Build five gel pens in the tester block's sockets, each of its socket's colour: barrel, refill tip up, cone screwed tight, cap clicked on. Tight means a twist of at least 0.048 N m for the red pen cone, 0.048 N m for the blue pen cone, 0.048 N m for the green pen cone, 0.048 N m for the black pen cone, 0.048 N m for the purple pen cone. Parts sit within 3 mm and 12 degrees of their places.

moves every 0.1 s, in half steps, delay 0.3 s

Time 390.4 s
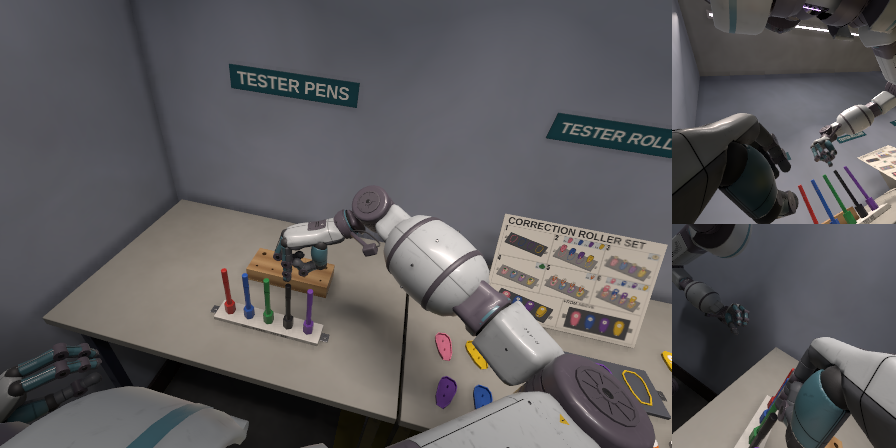C537 R487638383470595491405471507000t530555600i526561654m508554593e586605296 L396659331573526563480597483030t522467654i530417655m506416654e333647188

R500520500
R500520500
R500522500
R500526500
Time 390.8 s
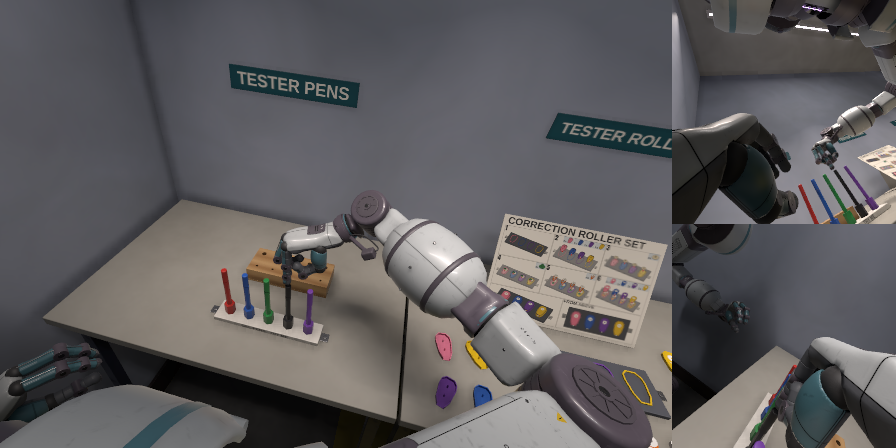C537 R487642383470595491405471507000t530555600i526561654m508554593e586605296 L396660331573526563480597483030t522467654i530417655m506416654e333647188

R500532498i500498499
R500532498
hold
Ri500498499
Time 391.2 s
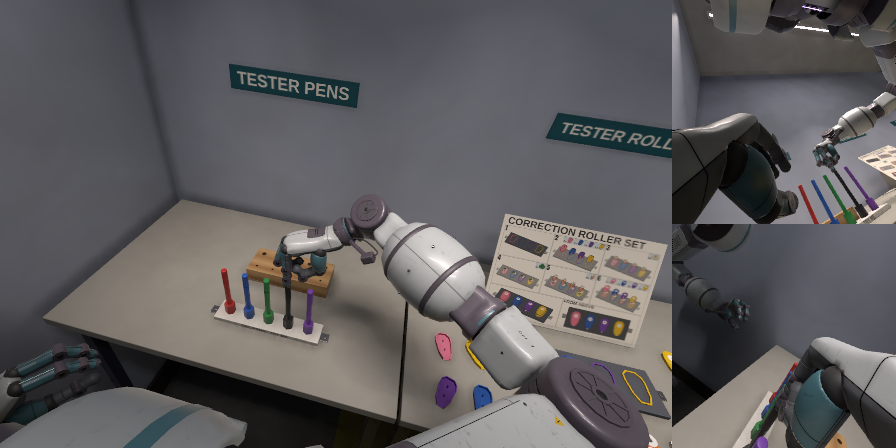C537 R486644383469595492405470507000t530555600i526561654m508554593e586606296 L396659331573526563480597483030t522467654i530417655m506416654e333647188

Ri500499500
Ri500498500
R502528500i500499500
R502512500i500501500
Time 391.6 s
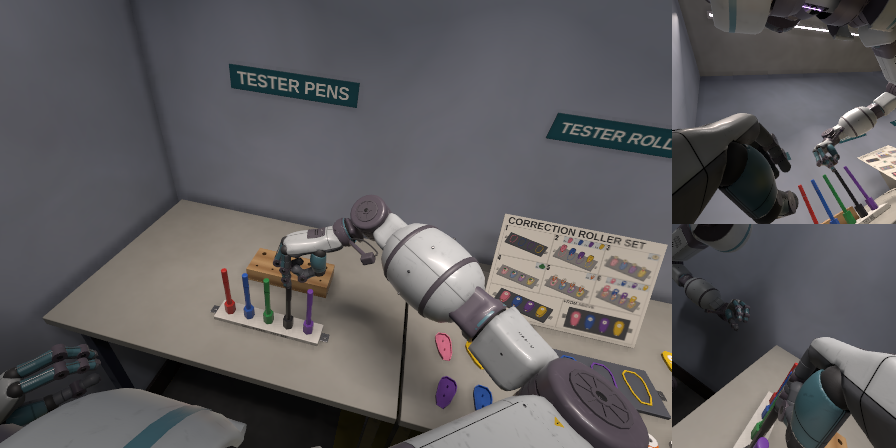C537 R486644383469595492405470507000t530555600i526559653m508554593e586607296 L396660331573526563480597483030t522467654i530417655m506416654e333647188

R500492500
R495472503e501484506
R485460505e499480514
R460470508i500501500e490490529
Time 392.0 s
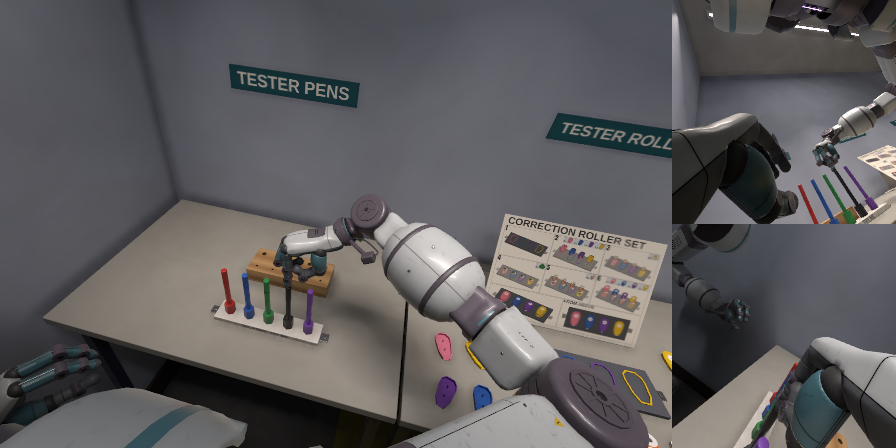C537 R487643383470595491405471507000t530554600i526560654m508554593e586606296 L396660331573526563480597483030t522467654i530417655m506416654e333647188

R440490512
R444502513
R459508510
R478508506
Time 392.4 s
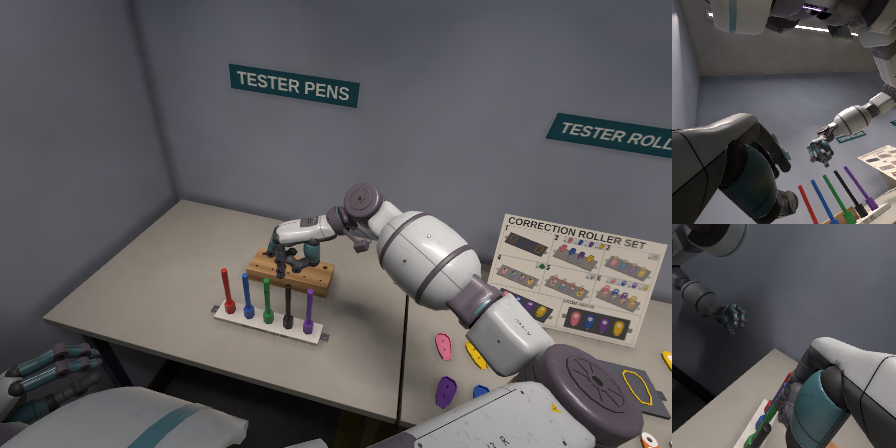C537 R479637385470595491405471507000t530554600i526559653m508554593e584604302 L396659331573526563480597483030t522467654i530417655m506416654e333647188

hold
hold
hold
R500510498
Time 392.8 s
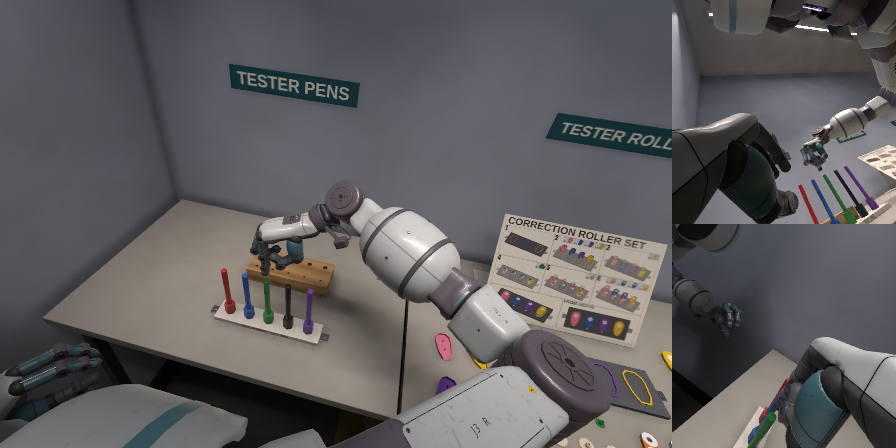C537 R473638386470595491405471507000t530554600i526559653m508554593e581606305 L396659331573526563480597483030t522467654i530417655m506416654e333647188

R500520498
R500522498
R502518500
R500520500
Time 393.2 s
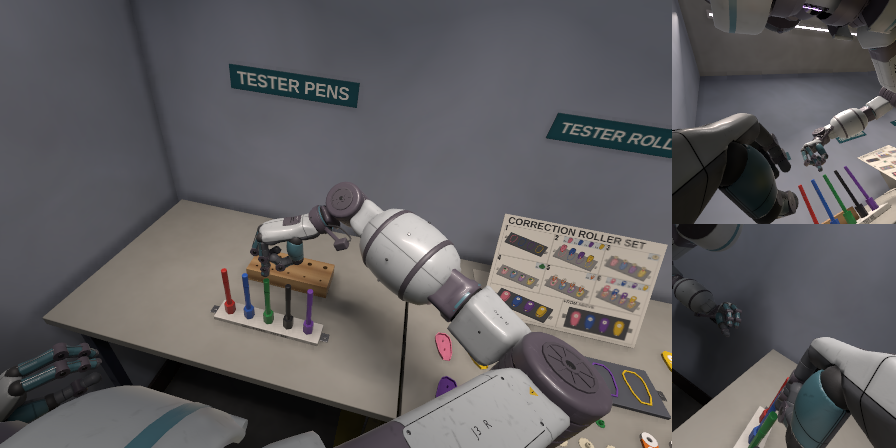C537 R473640386470595491405471507000t530554600i526559653m508554593e581607305 L396659331573526563480597483030t522467654i530417655m506416654e333647188

R500522500e498502500
R500524500
R502532500i499502501
hold
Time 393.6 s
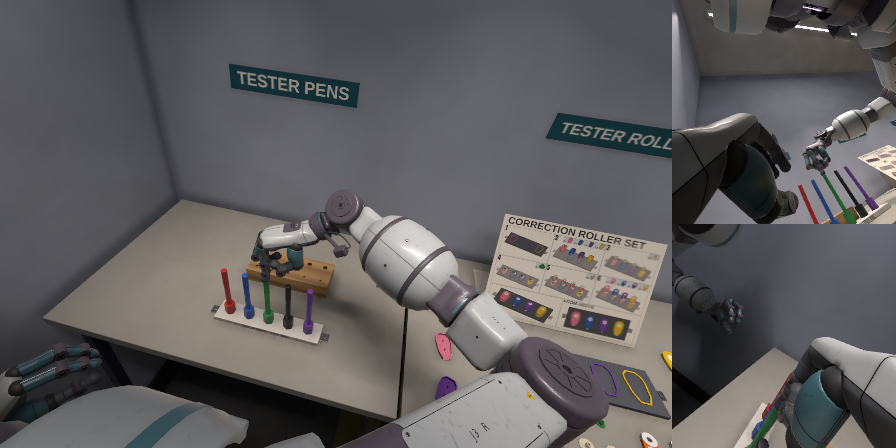C537 R473643386470595491405470507000t530554600i526559653m508554593e581608304 L396659331573526563480597483030t522467654i530417655m506416654e333647188

R502530500
Ri500501500
hold
R500528502
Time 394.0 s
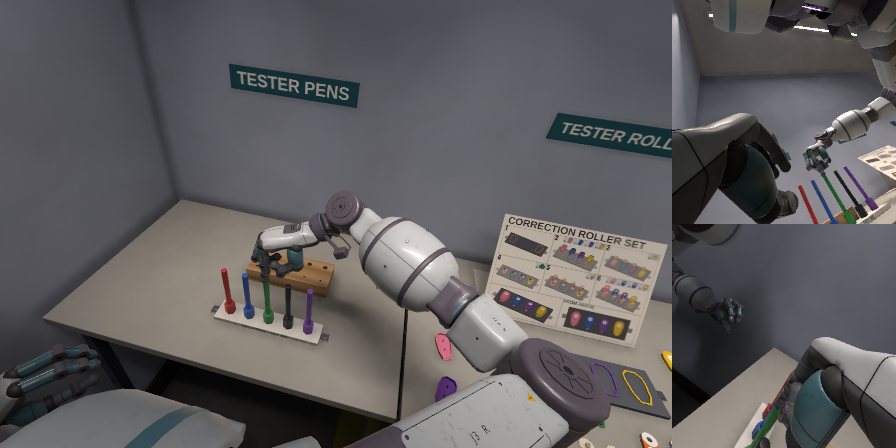C537 R473644386469595492405470507000t530554600i526560654m508554593e581608304 L396660330573526563480597483030t522467654i530417655m506416654e333647188

R500510502
R500490502
R495472503i499502501
R485460505
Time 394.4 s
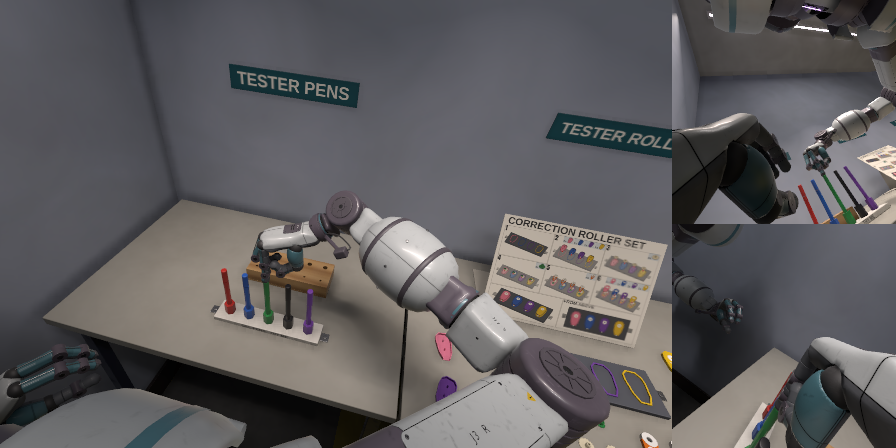C537 R473644386470595491405470507000t530554600i526560654m508554593e581608304 L396660331573526563480597483030t522467654i530417655m506416654e333647188

R461470508i499500500e487486532
R440490512i500499500e477494544
R442502512e475504540
R457508511e480506527
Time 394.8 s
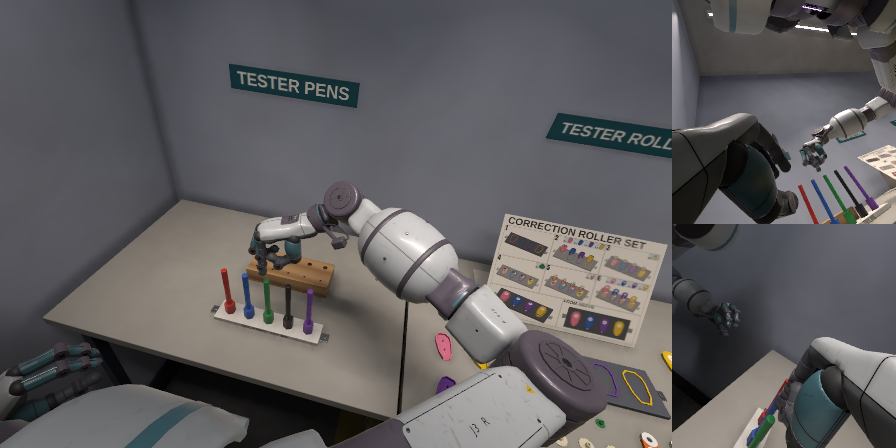C537 R470637387470595491405471507000t530555600i526561654m508554593e580606308 L396659331573526563480597483030t522467654i530417655m506416654e333647189

R479508504i500499500
hold
hold
hold
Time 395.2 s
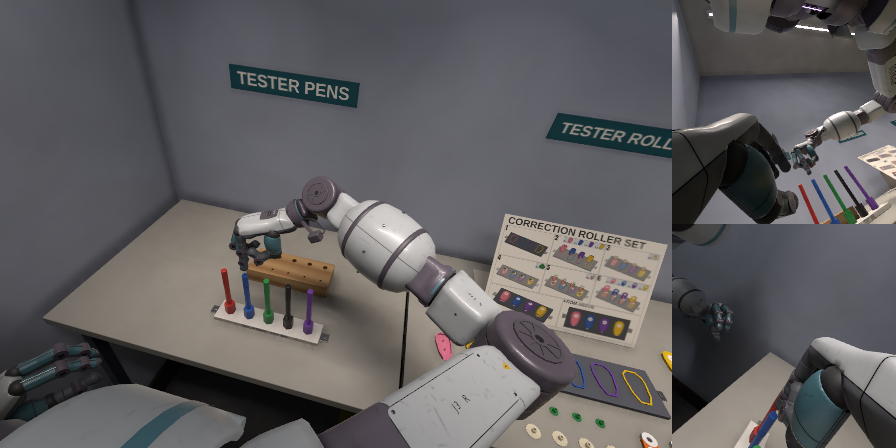C537 R460638389471595491405471507000t530555600i526561654m508554593e576606314 L396659331573526563480597483030t522467654i530417655m506416654e333647188

R500512502i500499500
R500520502
R502522502i500499500
R502518500
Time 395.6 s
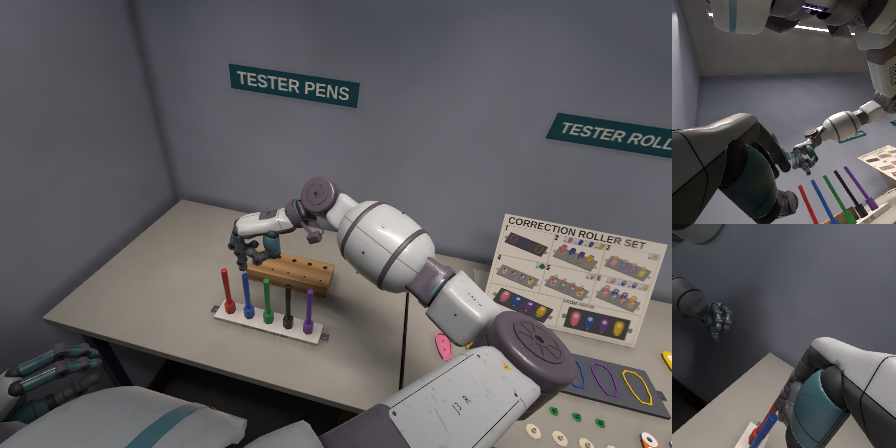C537 R460639389470595491405471507000t530555600i526560654m508554593e576607314 L396659331573526563480597483030t522467654i530417655m506416654e333647188

R500520500
R500522500
R500524500
R500530500i500499500
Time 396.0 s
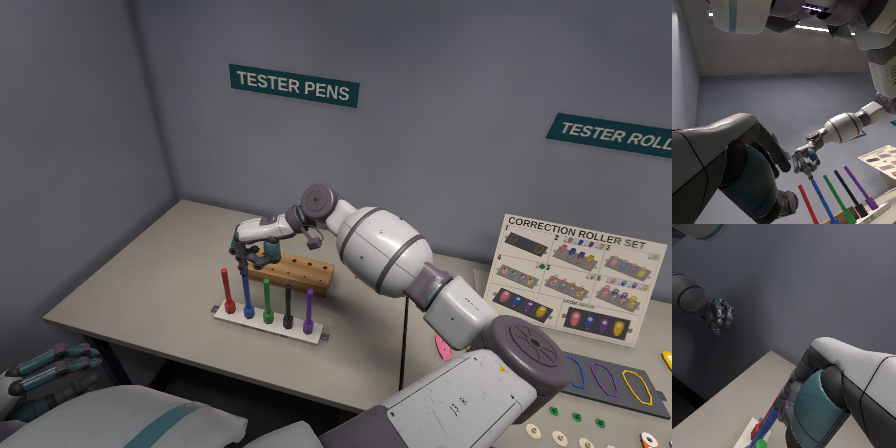C537 R460643389470595491405470507000t530555600i526560654m508554593e575609314 L396659331573526563480597483030t522467654i530417655m506416654e333647188

R502532500
R502530500i500501500
hold
hold
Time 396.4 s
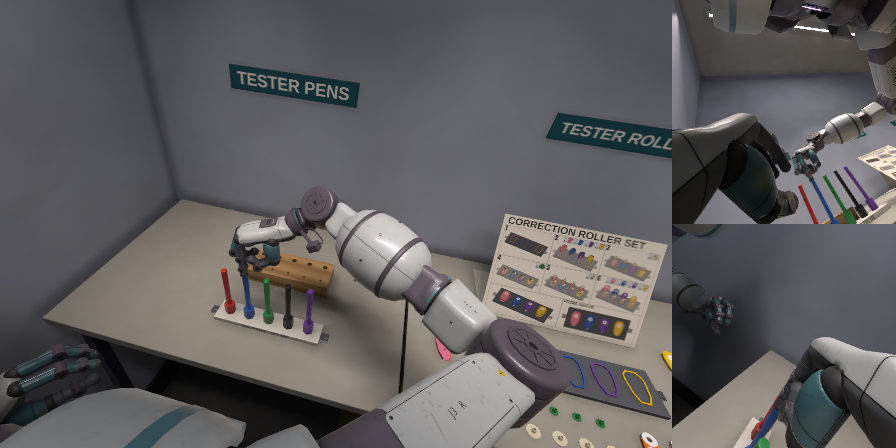C537 R460644389469595492405470507000t530555600i526559653m508554593e575610313 L396659330573526563480597483030t522467654i530417655m506416654e333647188

R500510500i500502501
R500490500e503486505
R495472503
R487458505i499500500
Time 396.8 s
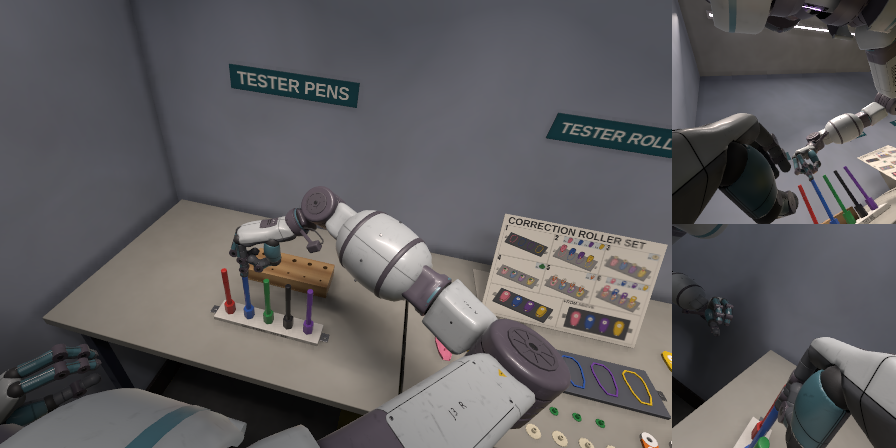C537 R460644389470595491405470507000t530554600i526559653m508554593e575610313 L396660331573526563480597483030t522467654i530417655m506416654e333647188

R461468508i500499500
R440490512
R440504512e469502539
R457508511e478500528
